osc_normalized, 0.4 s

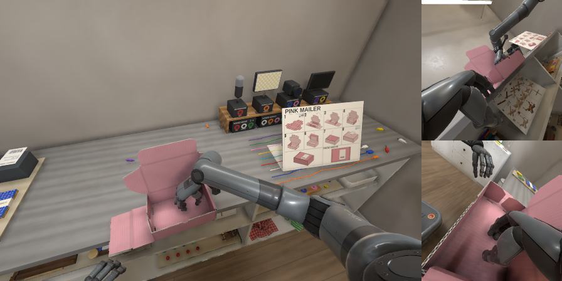R 513 -58 822, -1 -11 -99, 5 99 -11, 34, tips 16 22 124, 26 72 125, 6 72 124, -15 72 121. L 345 213 799, 51 -41 -76, -58 48 -66, 49, tips 17 -14 124, 26 -79 125, 6 -80 125, -16 -80 121. Base. Camera 128 -25 1476, 73 -22 -65, -29 -96 0

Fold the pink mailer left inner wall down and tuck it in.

[0.000, 0.000, 0.000, 0.000, 0.000, 0.000, 0.16, 0.000, 0.000, 0.000, 0.000, 0.000, 0.000, 0.000, 0.000, 0.000, 0.000, 0.000, 0.000, 0.083, -0.058, -0.283, -0.196, -0.264, 0.175, -0.01, 0.000, 0.000, 0.000, 0.000, 0.000, 0.000, 0.000, 0.000, 0.000, 0.000, 0.000, 0.000, 0.000, 0.000, 0.000]
